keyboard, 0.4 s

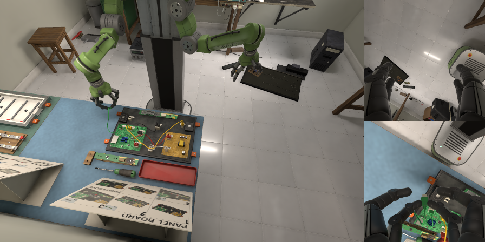R -379 711 573, 1 100 -2, 93 0 35, 44, tips 18 -30 130, 18 30 131, -18 13 145, -18 -13 145. L 366 649 755, 22 97 14, -95 25 -20, 126, tips 18 74 147, 18 -74 147, -18 -74 147, -18 74 147. Base. Camera 825, 1 83 55, 100 -1 0

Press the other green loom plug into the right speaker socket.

R> f1 s2 x1 L> a1 s2
